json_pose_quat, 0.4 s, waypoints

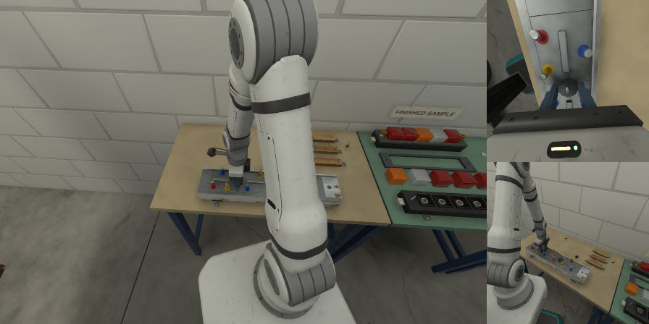R 431 32 77, 0 0 -100, 94 -33 0, 39. Base. Head -15 52. Camera -4 130 747, 60 -17 -78, -27 -96 0
{"arm": {"position": [0.431, 0.032, 0.077], "rotation": [0.001, -0.817, -0.577, 0.000], "gripper": 0.039}, "base": [0.000, 0.000, 0.000], "head": [-0.269, 0.901]}

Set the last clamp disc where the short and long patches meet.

{"arm": {"position": [0.431, 0.032, 0.076], "gripper": 0.054}, "base": [0.000, 0.000, -0.001], "head": [-0.268, 0.901]}
